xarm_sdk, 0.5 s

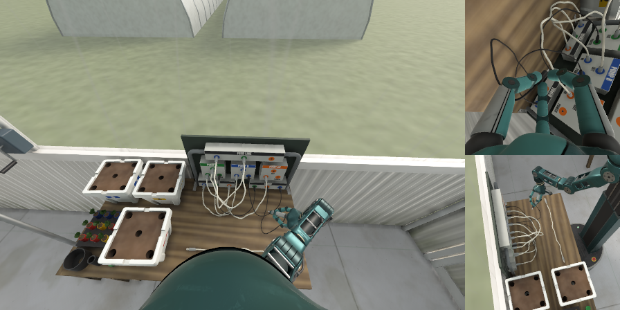R 409 -251 934, 55 52 -65, 77 0 64, 12, tips 0 -11 154, 17 10 152, -12 7 152. Base. Camera 108 -8 1728, 67 -7 -74, -10 -100 0
arm.set_servo_cartesian([408.5, -251.5, 933.8, 135.5, -23.5, 111.4])
arm.set_gripper_position(70)
arm.move_thumb(0.0, -10.8, 154.0)
arm.move_index(16.5, 9.5, 152.2)
arm.move_middle(-11.6, 6.7, 151.6)
base.move(0.0, 0.0, 0.0)

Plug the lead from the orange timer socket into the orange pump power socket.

arm.set_servo_cartesian([441.0, -269.6, 964.7, 134.4, -26.5, 90.8])
arm.set_gripper_position(0)
arm.move_thumb(-1.0, -2.1, 150.0)
arm.move_index(16.7, 10.0, 152.3)
arm.move_middle(1.4, -0.3, 143.7)
base.move(0.2, 0.0, 0.0)
